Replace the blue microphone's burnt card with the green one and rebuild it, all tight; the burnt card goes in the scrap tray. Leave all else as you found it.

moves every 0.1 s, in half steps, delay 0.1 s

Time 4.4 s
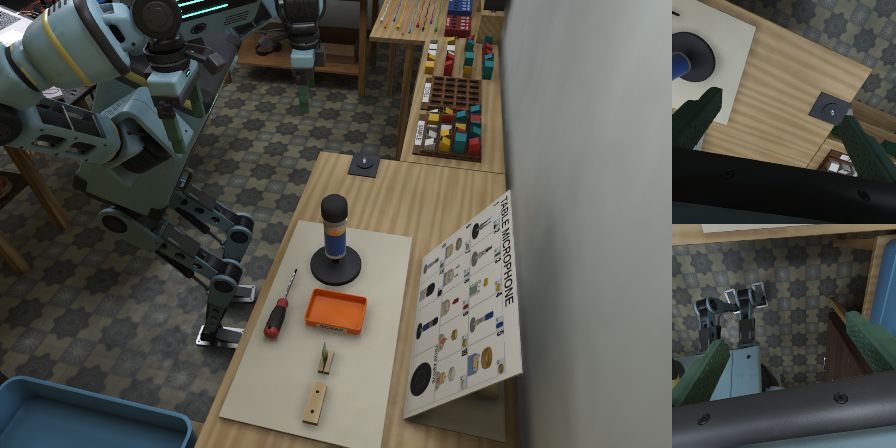C545 R432614428500600500494500400110e365585401 L481636494499600500504500600110e467597568

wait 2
R500502498502502500500
R498504492504502498500
R496508488506504498500
R494512484508506498500
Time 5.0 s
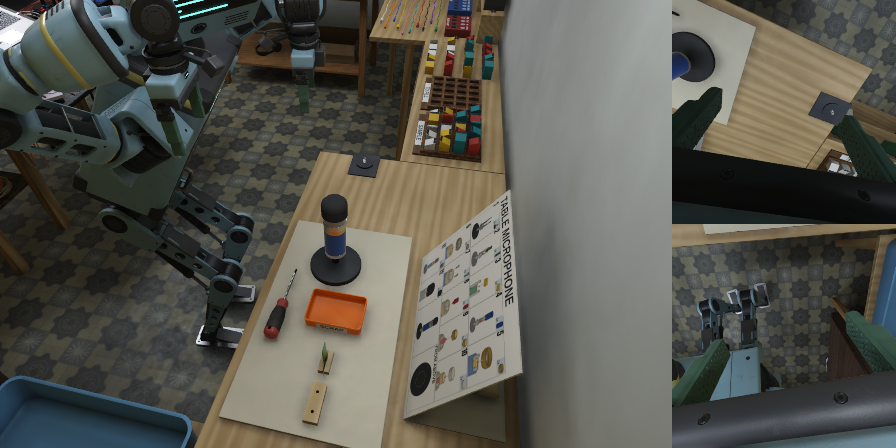C545 R432615427501600502493502400110e364586400 L481636494499600500504500600110e467597569

R494514482510508496500
R494518480510508496500
R494522478512508496500
R496526478516508496500e492554464
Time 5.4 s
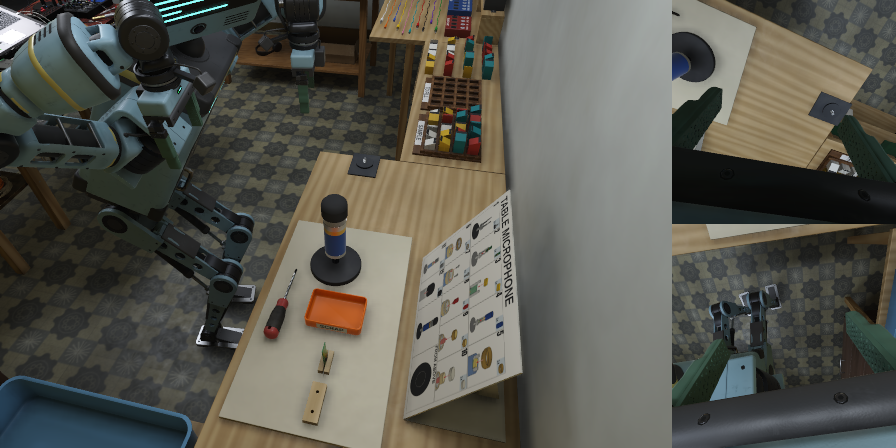C545 R430619422505599511487511402110e361595393 L481636494499600500504500600110e467597569

R498532480518508496500e498560462
R502536484518508498500e504564462
R506538488516506498500e510566462
R510540494516502500500e518568462
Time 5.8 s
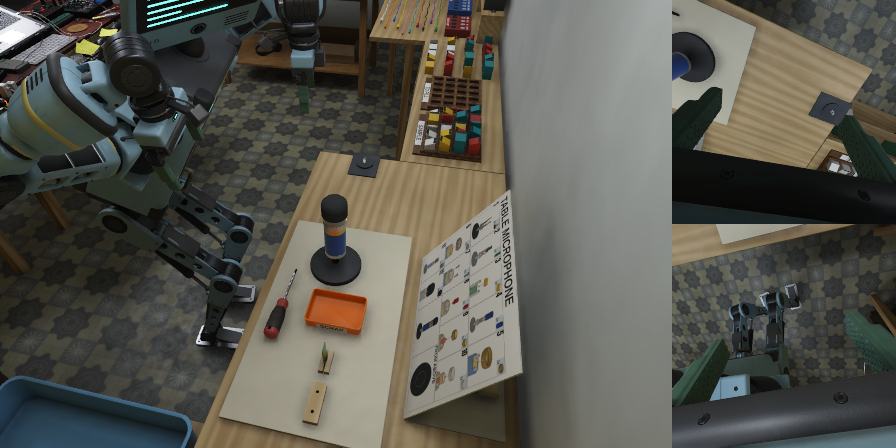C545 R430625419508597523482524405110e361606387 L481637494499600500504500600110e468597569

R516542500518500500500e526568464
R520542508518498500500e536570466
R524540514514496502500e546568466
R526538522510494502500e556558472
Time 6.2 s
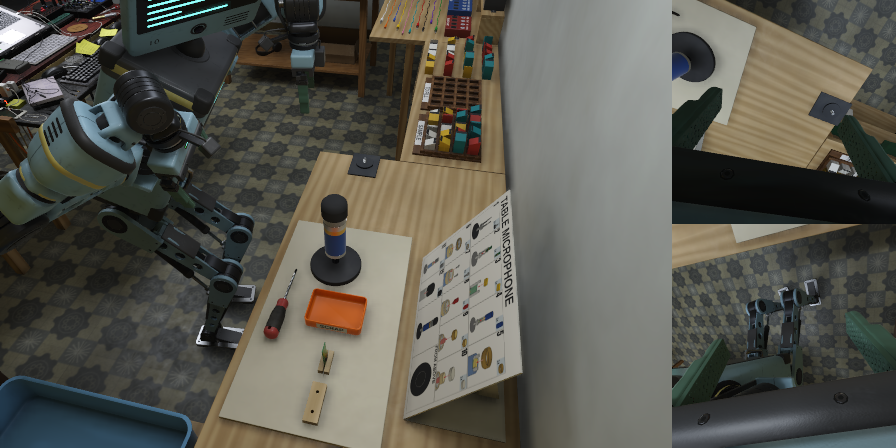C545 R434635420507593537483537409110e369625377 L481636494499600500504500600110e467597569

R530534530508492502500e562554476
R530530538506490504500e572546480
R530526542502488504500e578536484
R530522546500486502500e578524490
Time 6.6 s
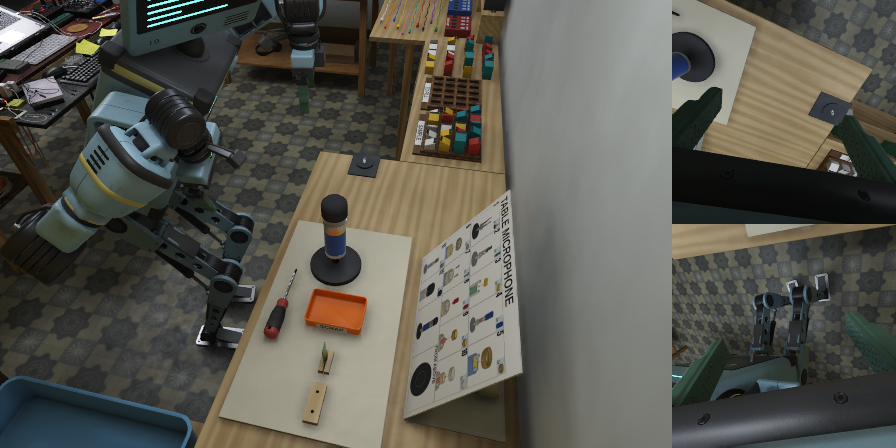C545 R440642426503591541488541410110e380633373 L481636494499600500504500600110e468597569

R528518548496486502500e580514496
R524516550492486502500e580504502 Le500500498
R522512548488486500500e576494508
R518508548484486498500e574484510
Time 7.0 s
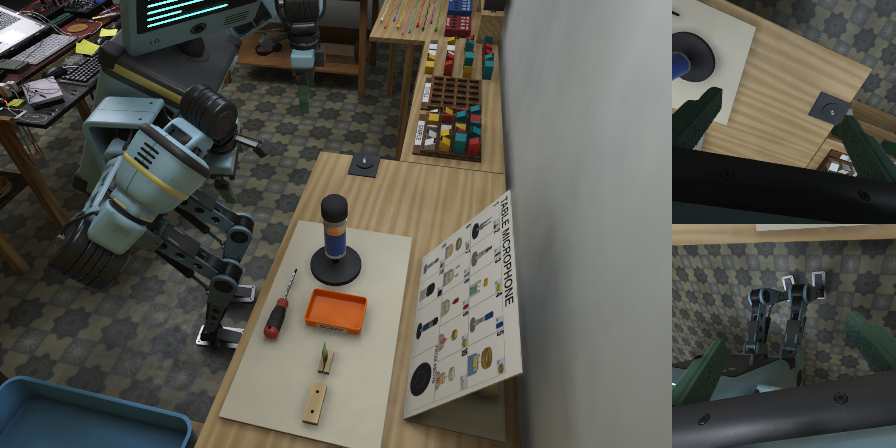C545 R446646438497593536498536407110e402636373 L481637494499600501504500600110e468597568

R516508544484488500500e566474514
R512506538484490500500e556468516
R510504534482492498500e552466518
R508504530480494496500e548464520
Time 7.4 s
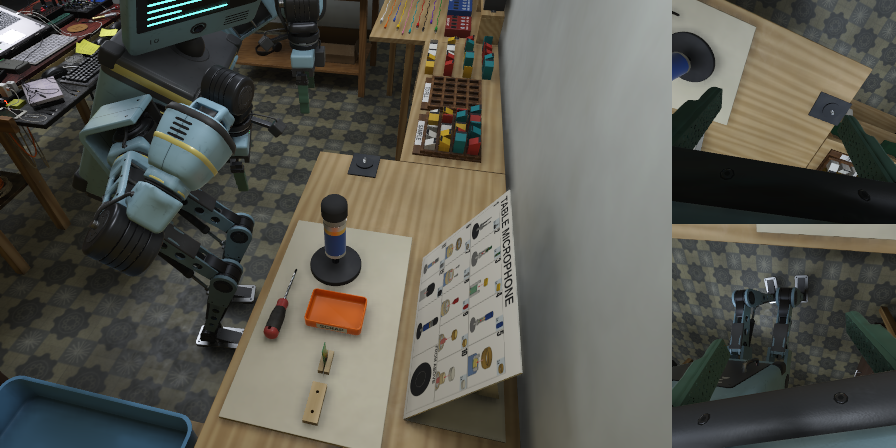C545 R449647447495597523506523403110e416630377 L481637494499600500504500600110e468597568

R506502526482494496500e540464520
R504502520484496496500e532466520
R504502516484498496500e526468518
R504502512486498496500e522472518
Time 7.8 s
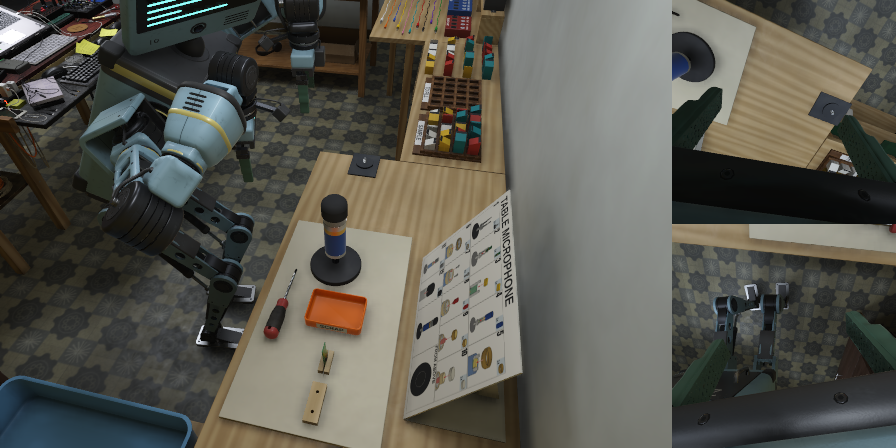C545 R450648451497599510509511401110e422624380 L481636494499600500504500600110e467597568

R502502510488498496500e516476514
R502500506490498496500e510476512
R502500504494498498500
R500500502496500500500
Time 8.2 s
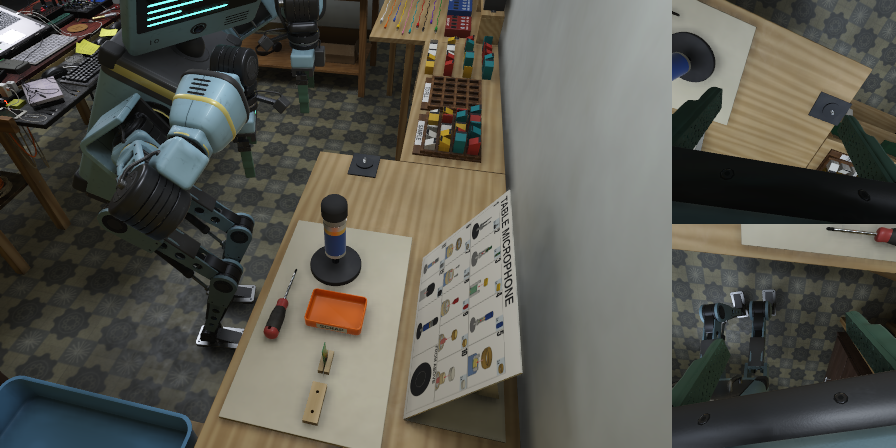C545 R451648453500600501511501401110e426617383 L481636494499600500504500600110e467597568

hold
R500500500
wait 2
R500498500 L500496500
R500488502e514508502 L500488500e506504498
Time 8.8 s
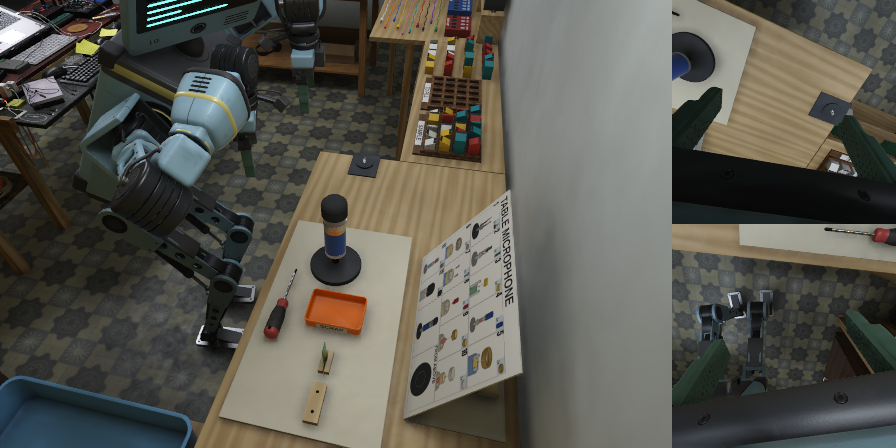C545 R451648453500600500510500401110e427617384 L481636494499600500504500600110e468597569

R500476502500500498500e524510504 L498476500e510502496
R500464500e526502506 L500464500500500498500e508490496
R498454500e524492508 L500452500e504478494
R498446500e524484512 L498442500e498470492
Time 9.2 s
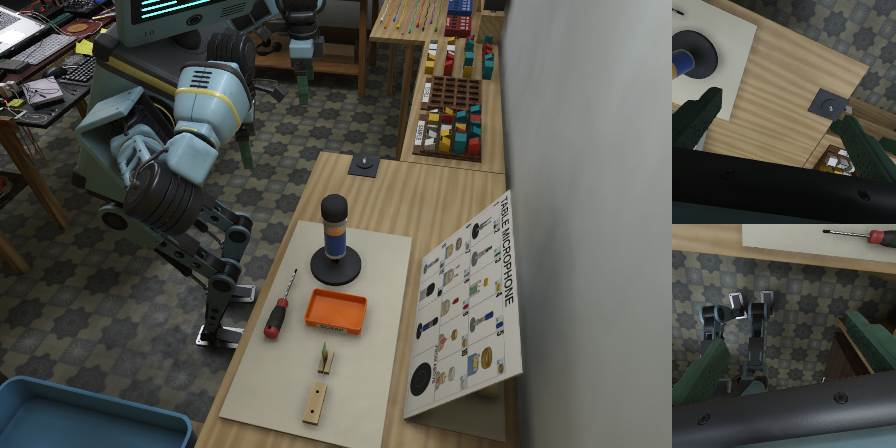C545 R451641453501600501510500401110e431618385 L481630494500600500504500600110e469596568

R500450500e518480510 L498448500e496468494
R500454502500500500500e512476510 L500454500e494466496
R500460502e506474506 L500460500e494466498
R498460500500500498500e500470504 L498460500500500498500e494464498
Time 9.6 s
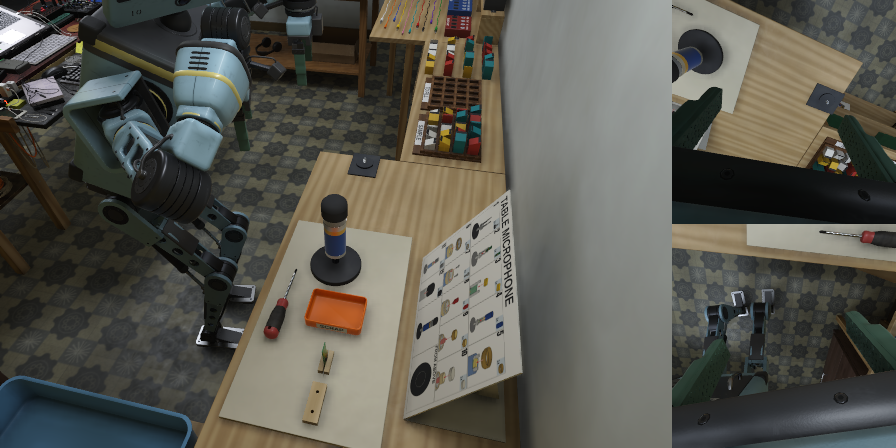C545 R451630453501600501510501401110e435613387 L481618494500600500504500600110e468589566

R498454500e494460504 L498454500e490460498
R498458500e492460502 L498458500e490462498
R500460500e490460502 L500458500e490462496
R500458500e486454502 L500456500e486458496
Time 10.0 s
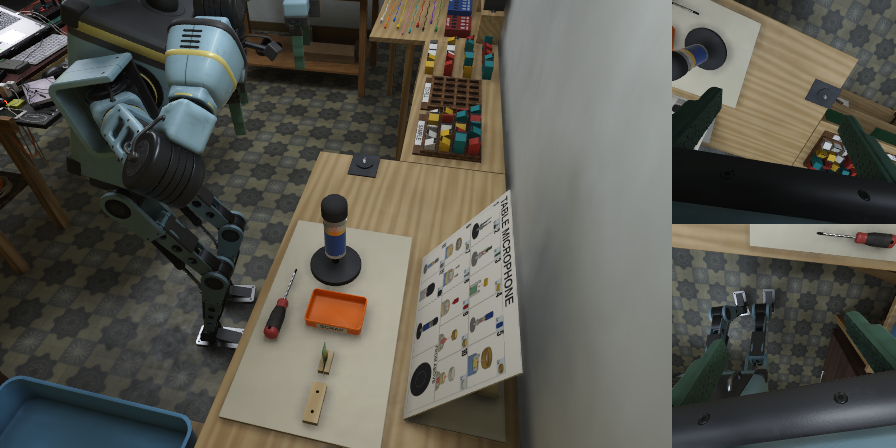C545 R450621453502600501510501401110e434605388 L480609494501600500505500600110e466580566

R498460500e484456502 L498458500e484460498
R500462500e484460504 L500464500e484464496
R502462500e482460504 L502464500e480464494
R502472500e478462504 L504472500e478470494
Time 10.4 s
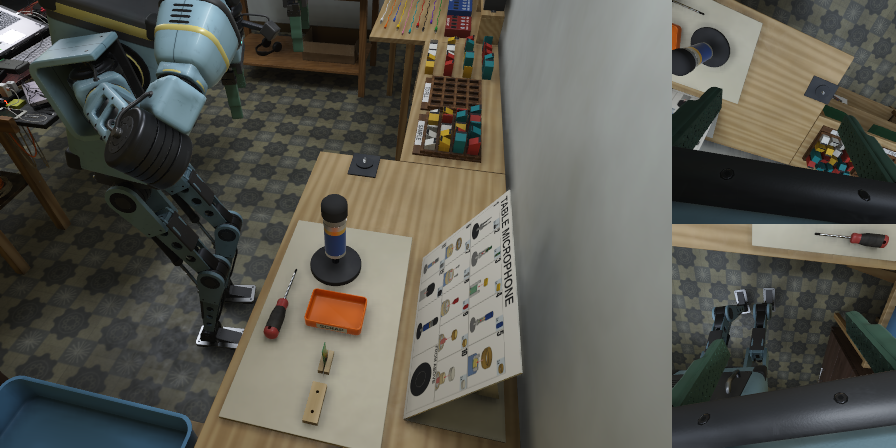C545 R450611453502600501510501401110e431596389 L480599494501600500505500600110e463572565

R502486500500500502500e478472502 L504486500500500502500e480480494
R504498498500500504500e488488502 L506502500500500504500
R504504498 L506510500
R502502500
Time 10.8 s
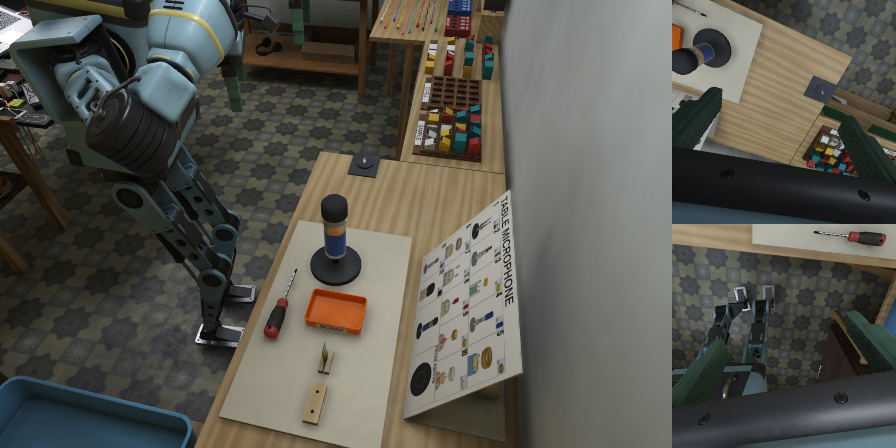C545 R451609453500600501510501401110e426590389 L481598494499600500505500600110e459567564

hold
hold
hold
B501498499
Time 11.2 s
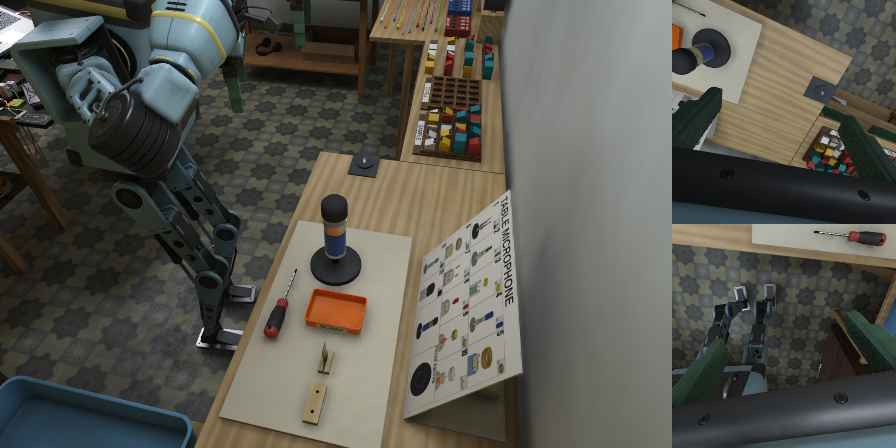C545 R451609453500600501510501401110e427590389 L481597494499600500505500600110e459568564

B503494498
B506490496
B508485494
B511480491
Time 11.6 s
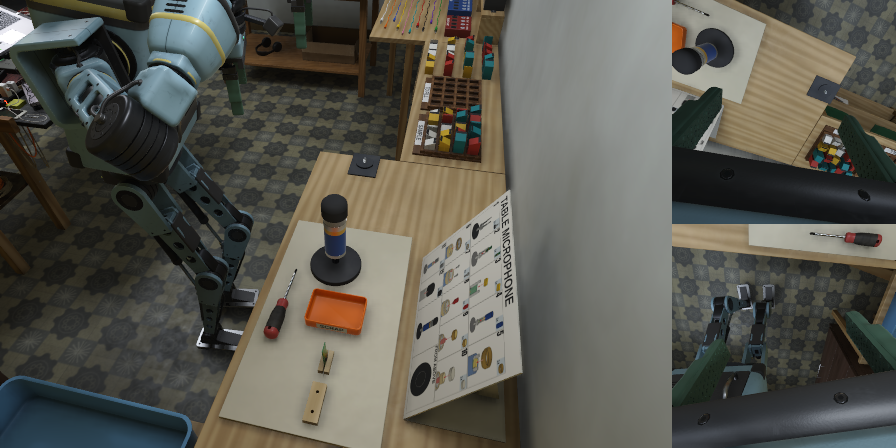C545 R452609448500600501509501400110e427590384 L483597489500600500506500600110e462568558

B513476490
B515473489
B516470488
B518467486
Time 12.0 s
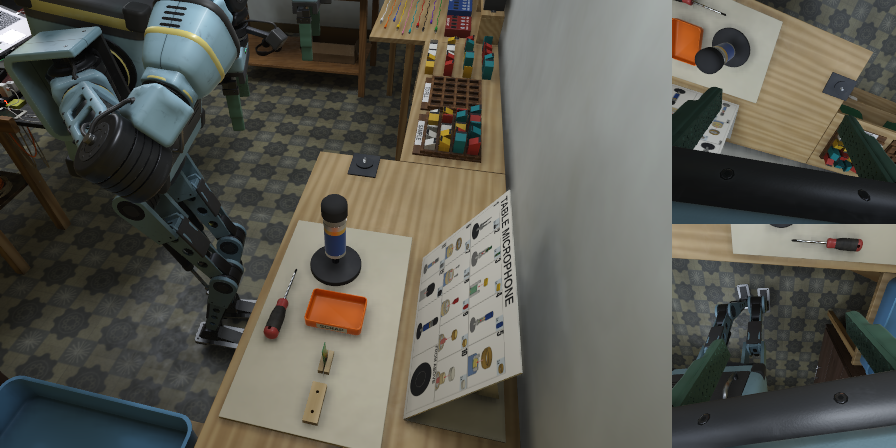C545 R455609436500600501506501400110e428590375 L487597475500600500509500600110e467568548

B519465485
B519464485
B519463485
L498498500 B520463485
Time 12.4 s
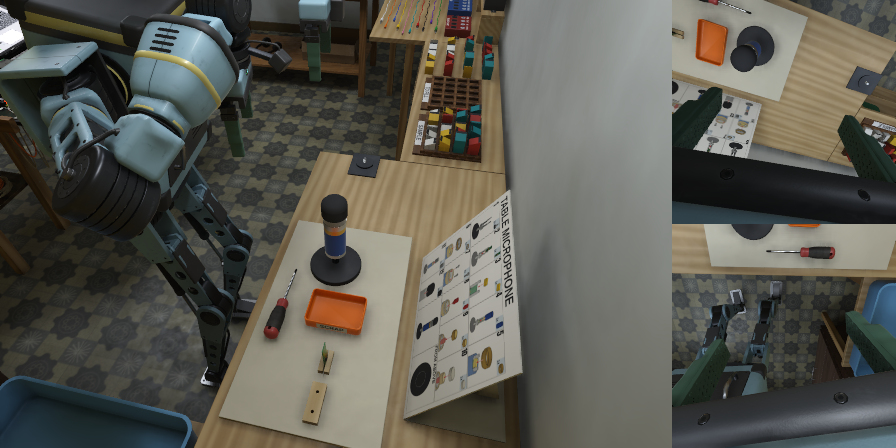C545 R459609414500600501501501400110e429590352 L493597451499600500514500599110e477568523

B520464485
B519465485
B518466486
B517468487
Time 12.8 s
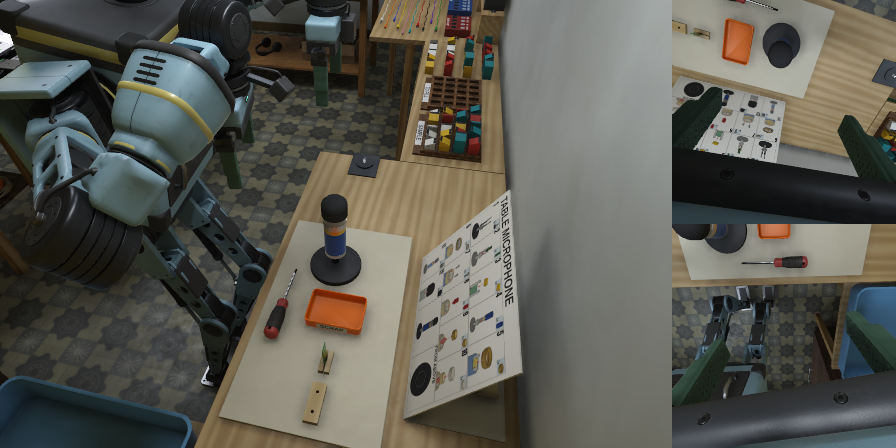C545 R462609396500600501497501400110e429590338 L497597432500600501518500598110e483567507

B515471488
B513475489
B512479491
B510483493
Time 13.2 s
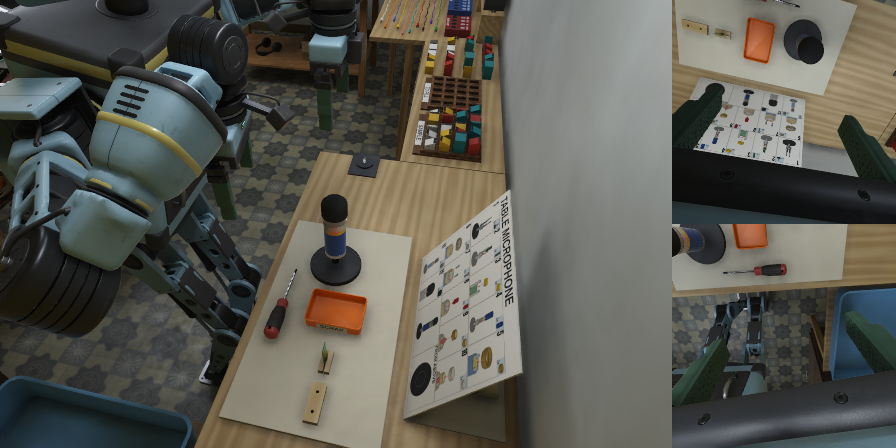C545 R463609379500600501493501400110e428590320 L500597414500600501522499598110e489567486

B507488495
B504492496
hold
hold
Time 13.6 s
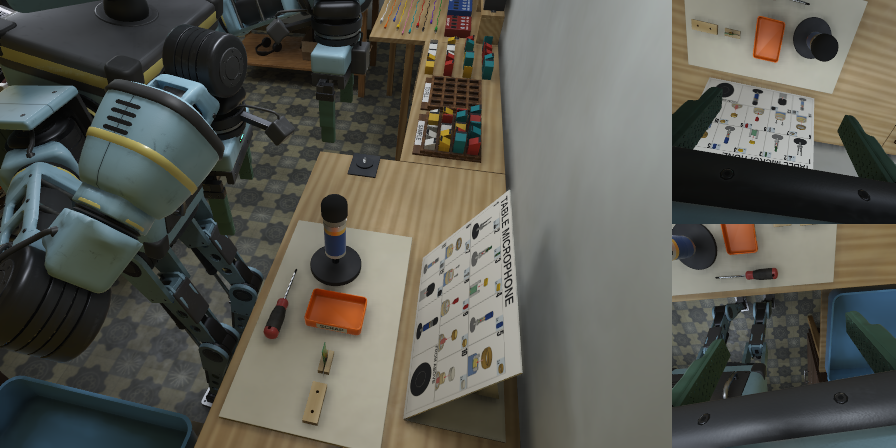C545 R463609374500600501492501400110e428590316 L501597408500600501523499597110e491567481

hold
hold
hold
hold
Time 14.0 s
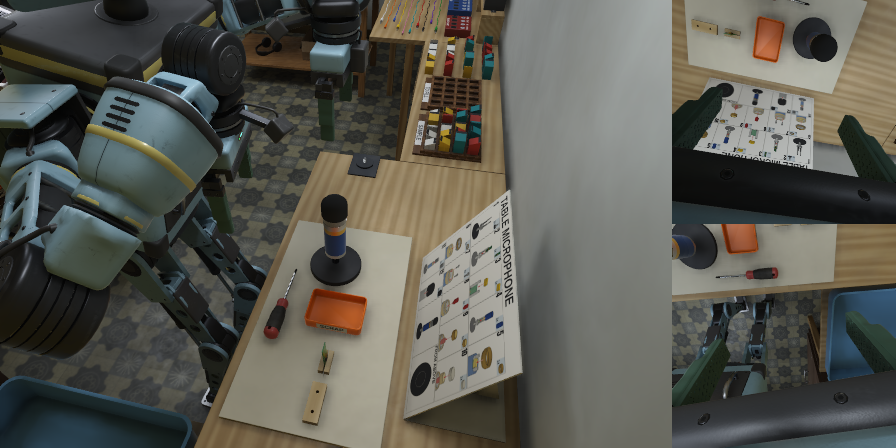C545 R463609375500600501492501400110e428590316 L500597409500600500523500597110e491567481

hold
hold
L504508522500494500460e508492528
L508518546500488500460e518488558
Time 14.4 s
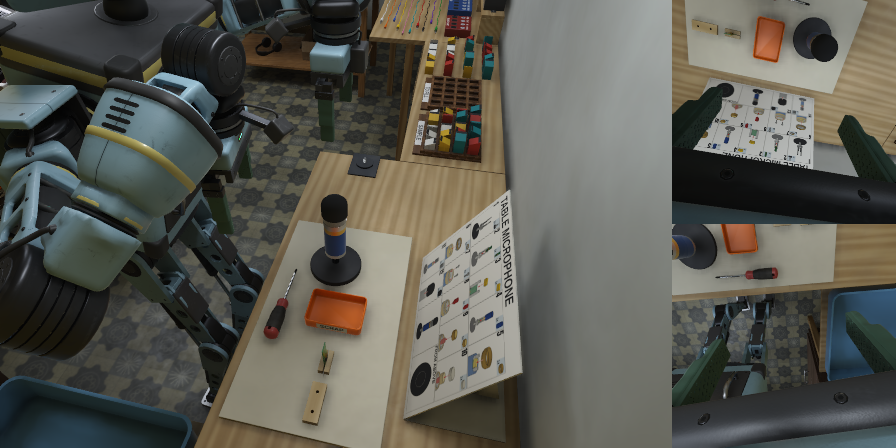C545 R463609374500600501492501400110e428590316 L501598411500600501521499598108e492567484

L512526572500482500460e520482588
L514532590500476500469e522490602
L516532596500474500500
R502504504 L516538596500474500500
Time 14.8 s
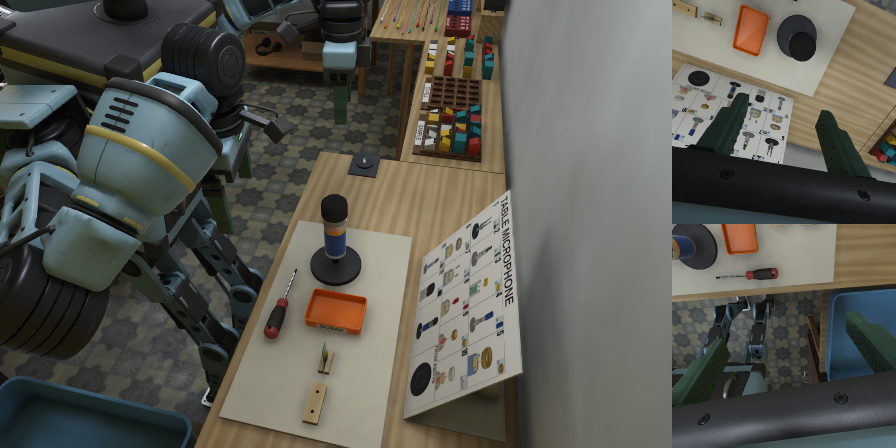C545 R463609374500600501492501400110e428590316 L504605429500600500504500600062e497565504

R508514518e506488504 L518536594500474500500
R514528538500502500500e514476510 L518536596500474500500
R522544558500504500500e528468520 L516536598500476500500
R528556574498506500500e550478532 L516534596500476500500
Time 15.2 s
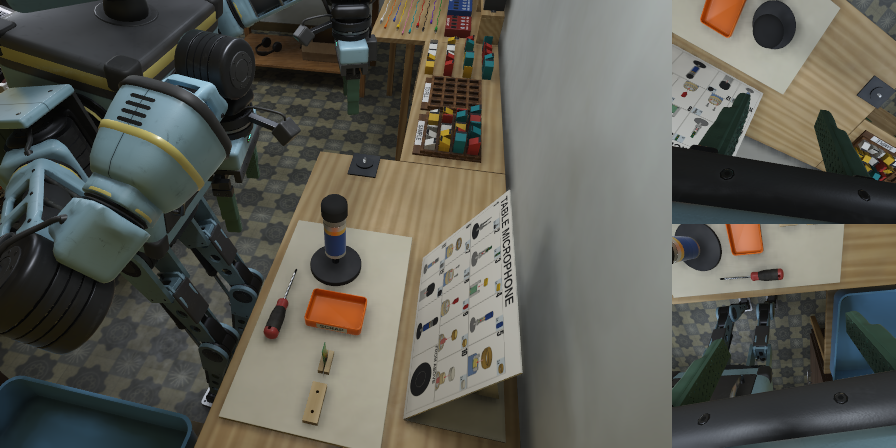C545 R465613380500600501491501400110e429588317 L507612447500600500487500599062e498569521

R532558580e564494540 L516534596500474500500
R532560580500504498470e570508548 L516536596500474502500
R530562580500506498500e570516552 L516538596500474502500
R530562580500506500500e568520556 L516536596502474500500
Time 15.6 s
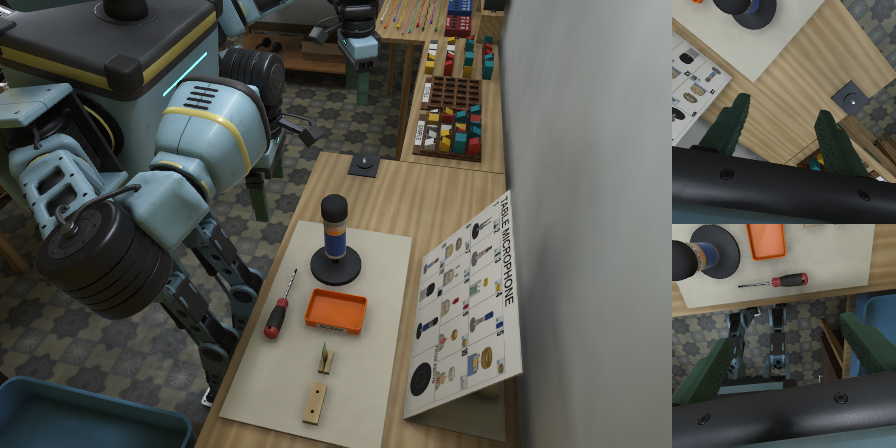C545 R473628400500600500486500401087e447587329 L511621471500600500466500594062e494576547

R532560580502504500500e564522560 L516534596502474500500
R532560580502504498500 L516536596500474500500
R532562580500506498500 L516536594500474500500
R530560580500506498500 L516532590500476500500e454522564
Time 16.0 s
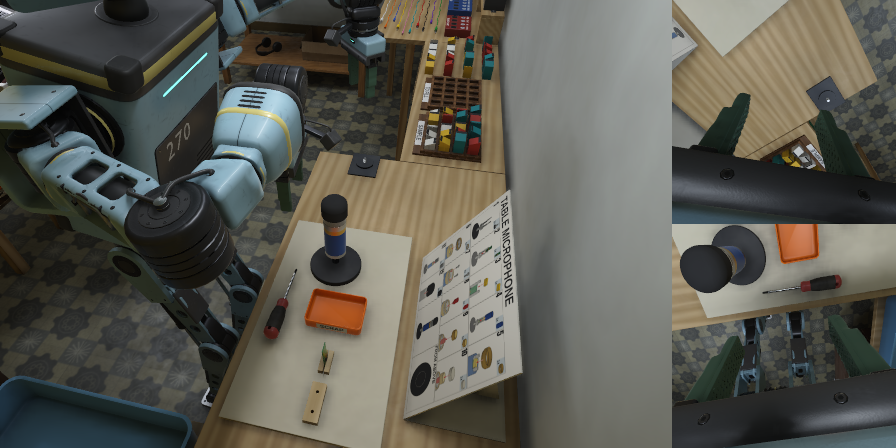C545 R479640415500600500483500401080e457590339 L514628490500600500450500586062e488581560

R530560580500506498500 L512526572502482500500
R530556574 L508518548502488498500
R522548558500502500500 L504512524
R516530540 L502502506500498500500
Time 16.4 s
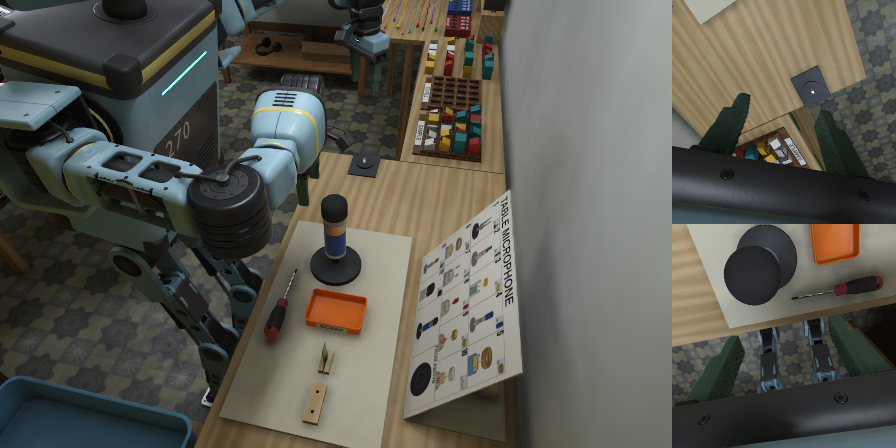C545 R485652432500600500480499402080e467597356 L516633504500600500439500580062e479586571

R510514520502502498500
hold
hold
R500500500500500500500
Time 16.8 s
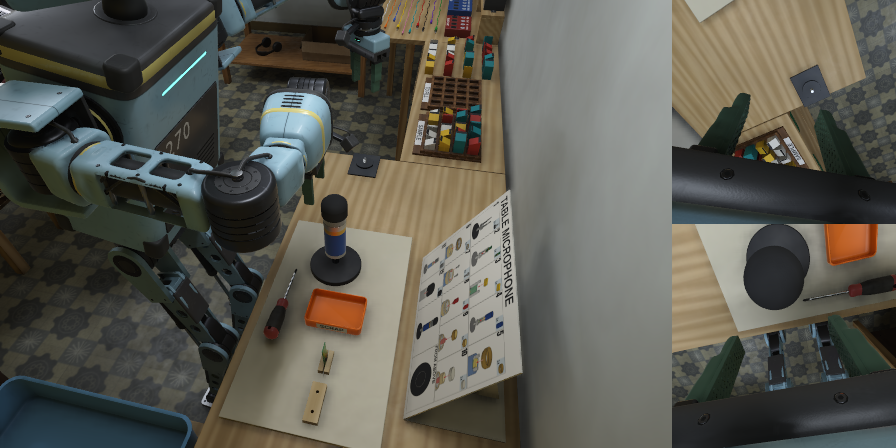C545 R487655436500600500478500402080e470599361 L516633504500600500439500579062e479586572

R502502500
R518508496
R536516492
R540528492
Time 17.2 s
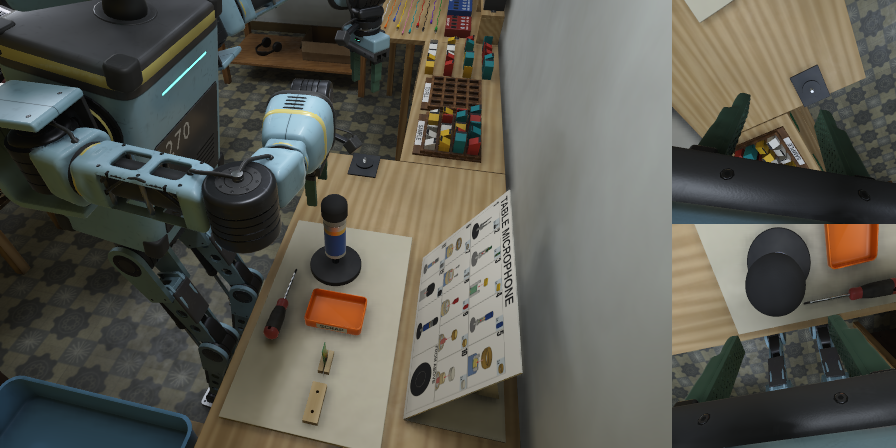C545 R490656435500600500478500402080e470600361 L516633504500600500439500579062e479586572

R536536494500500502500
R526540494
R514540496
R506532498
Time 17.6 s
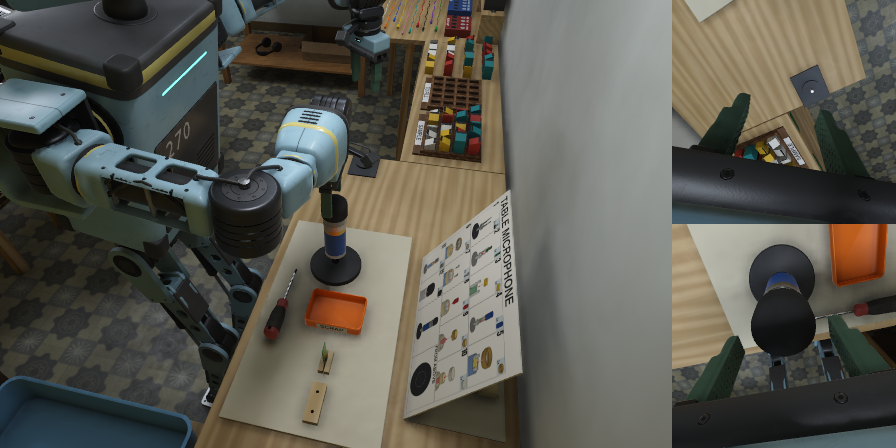C545 R497664434499600500478500402080e470604362 L516633504500600500439500579062e479586572

R502518500
R502508500
hold
hold
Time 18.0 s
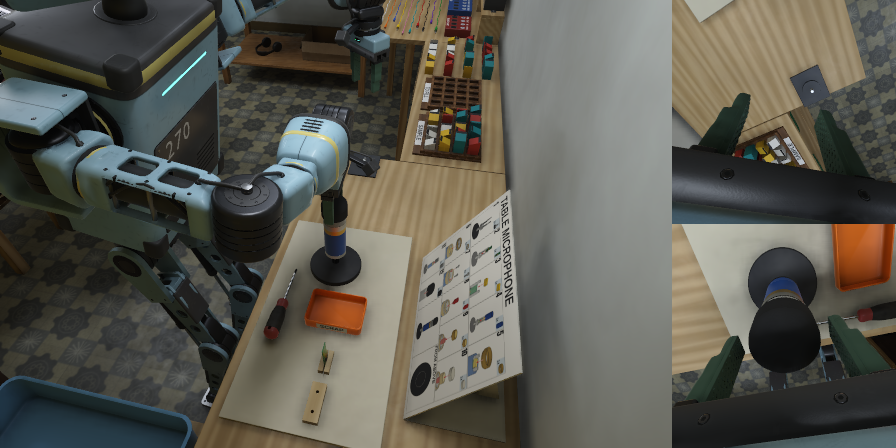C545 R497668434499600500478500402080e470607363 L516633504500600500439500579062e479586572

R500500500500500500496
hold
R500500500500500500496
hold
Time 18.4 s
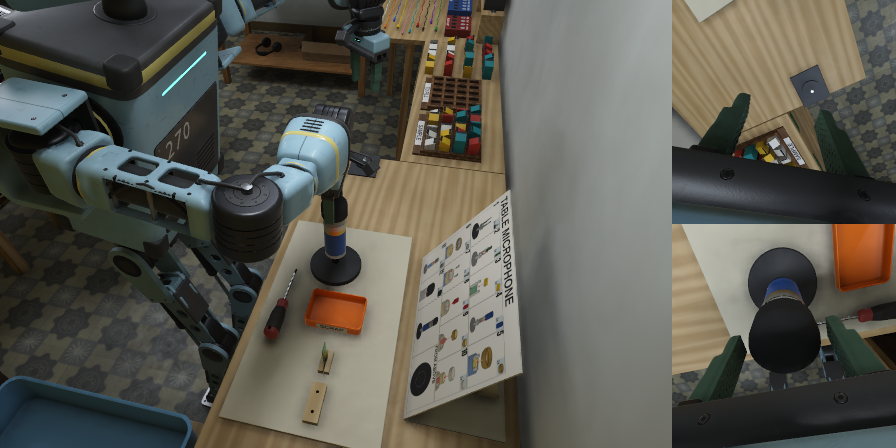C545 R497668434499600500478500402072e470607363 L516633504500600500439500579062e479586572

R500500500500500500496
hold
R500500500500500500496
hold
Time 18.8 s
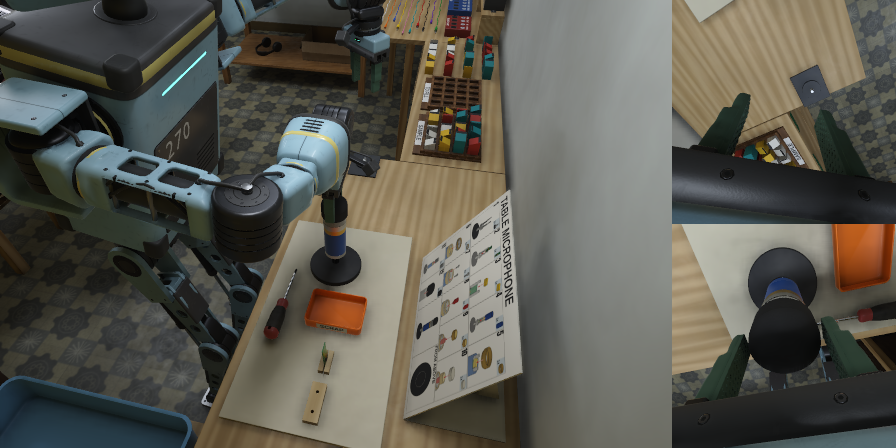C545 R497668434499600500478500402064e470607363 L516633504500600500439500579062e479586572

R500500500500500500496
hold
R500500500500500500496
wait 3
R500474500500500500506
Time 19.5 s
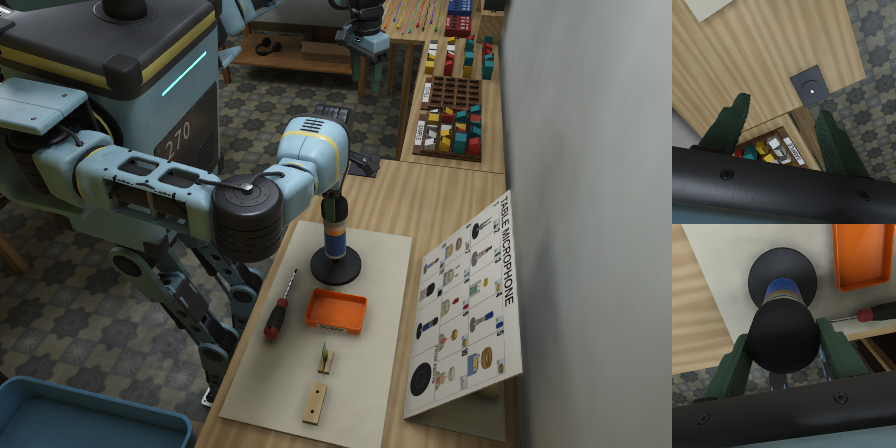C545 R497668434499600500478500402060e470607363 L516633504500600500439500579062e479586572

R500452498
R496446490
R488458478
R480478454
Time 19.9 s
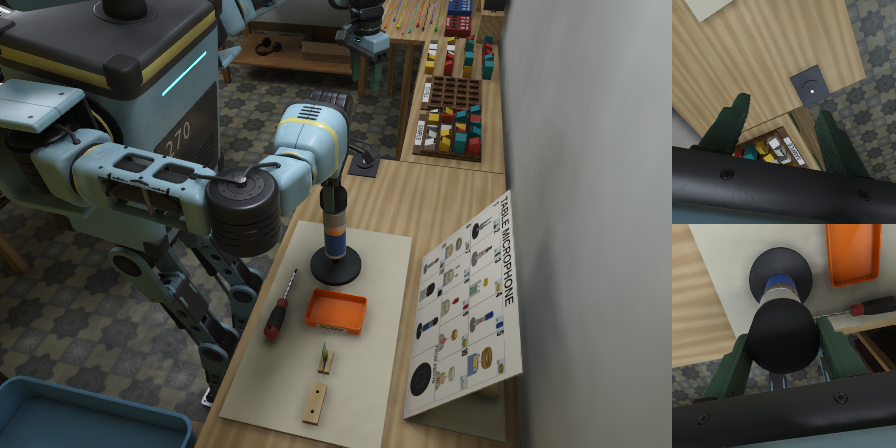C545 R496659433500600500478500402059e470602361 L516633504500600500439500579062e479586572

R472500430
R468518420
R466530422
R466546426
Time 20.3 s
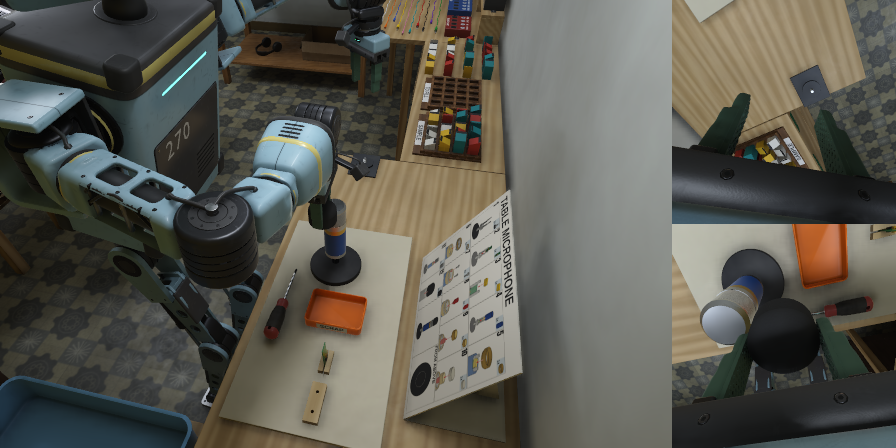C545 R489661416500600500478500402059e461603344 L516633504500600500439500579062e479586572

R468562428
R470570428e452526444
R470572428
R468572428
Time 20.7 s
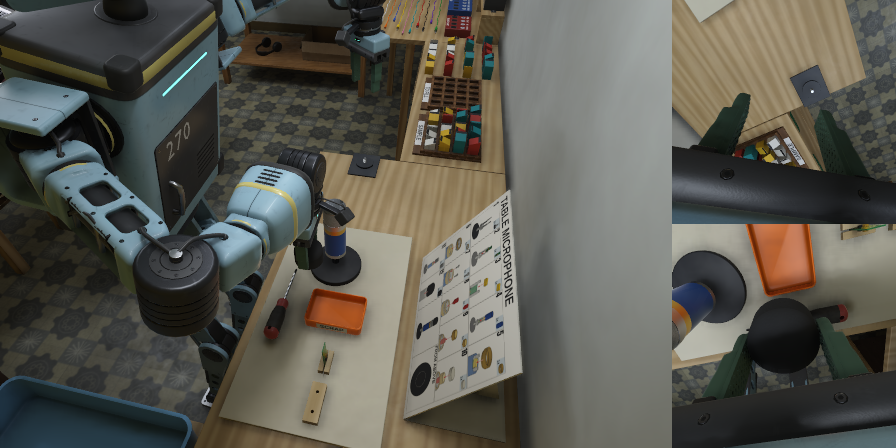C545 R483676400500600500478500402059e450609331 L516633504500600500439500579062e479587572

R468570428
R468572428
R468572428
R470572428
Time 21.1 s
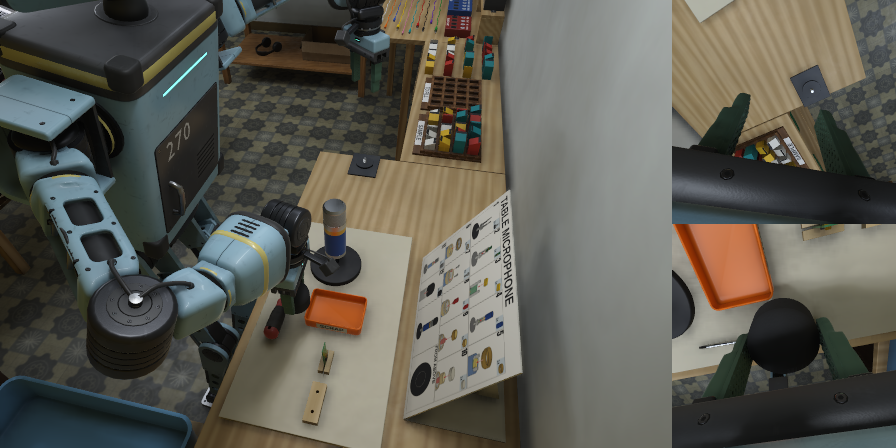C545 R477690386500600500478500402059e440614324 L516633504500600500439500579062e479586572

R470572430
R470570432
R472564438
R480556458498498500500
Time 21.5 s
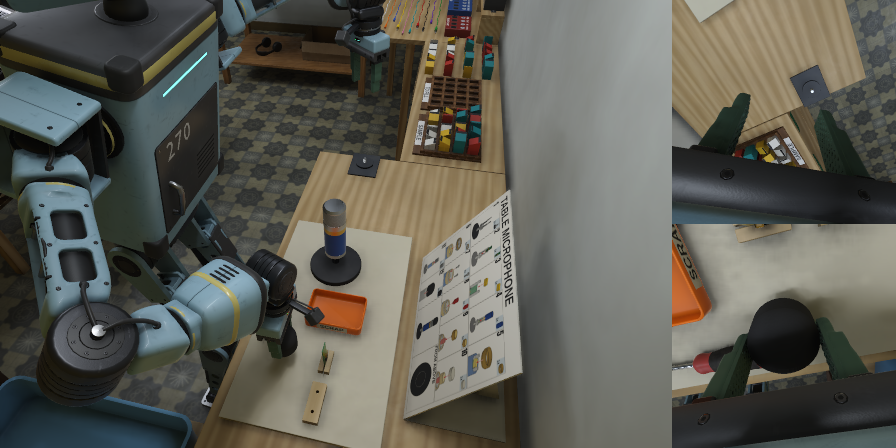C545 R471705371500600500478500402059e427618317 L516633504500600500439500579062e479586572

R492544480e496510500
R498528494e504506504
R500516500e502504502
hold
